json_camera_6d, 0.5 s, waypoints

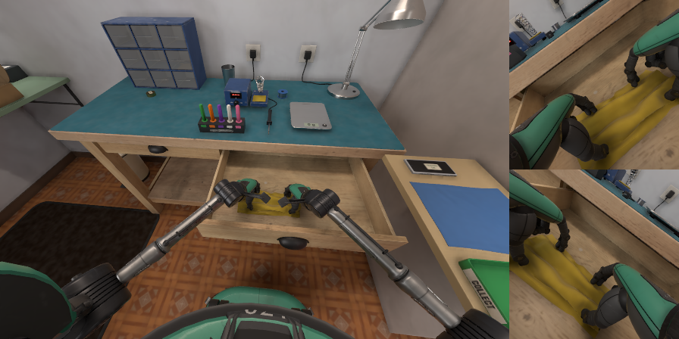R 136 134 662, -13 64 76, -7 -77 64, 53, tips 16 16 125, 23 82 125, 6 87 125, -10 40 63, -21 39 57. L -4 118 678, 15 66 74, -26 75 -61, 65, tips 16 -9 125, 23 -87 126, 6 -90 125, -9 -40 63, -21 -39 57. Base. Head 5 44. Camera 1327, -1 -65 -76
{"right": {"position": [0.136, 0.134, 0.662], "rotation": [-0.989, -0.028, -0.144, -0.071, -0.767, 0.638], "gripper": 0.053, "thumb": [0.016, 0.016, 0.125], "index": [0.023, 0.082, 0.125], "middle": [0.006, 0.087, 0.125], "ring": [-0.010, 0.040, 0.063], "little": [-0.021, 0.039, 0.057]}, "left": {"position": [-0.004, 0.118, 0.678], "rotation": [0.954, 0.099, -0.284, -0.260, 0.747, -0.612], "gripper": 0.065, "thumb": [0.016, -0.009, 0.125], "index": [0.023, -0.087, 0.126], "middle": [0.006, -0.090, 0.125], "ring": [-0.009, -0.040, 0.063], "little": [-0.021, -0.039, 0.057]}, "base": [0.000, 0.000, 0.000], "head": [0.088, 0.769]}

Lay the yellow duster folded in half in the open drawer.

{"right": {"position": [0.136, 0.134, 0.664], "rotation": [-0.989, -0.027, -0.145, -0.072, -0.770, 0.634], "gripper": 0.044, "thumb": [0.015, 0.018, 0.125], "index": [0.023, 0.075, 0.125], "middle": [0.006, 0.080, 0.125], "ring": [-0.010, 0.041, 0.059], "little": [-0.021, 0.040, 0.054]}, "left": {"position": [-0.004, 0.118, 0.680], "rotation": [0.954, 0.100, -0.284, -0.260, 0.749, -0.609], "gripper": 0.085, "thumb": [0.014, 0.006, 0.123], "index": [0.023, -0.093, 0.126], "middle": [0.006, -0.094, 0.125], "ring": [-0.009, -0.040, 0.066], "little": [-0.021, -0.039, 0.059]}, "base": [0.000, 0.000, 0.000], "head": [0.087, 0.769]}
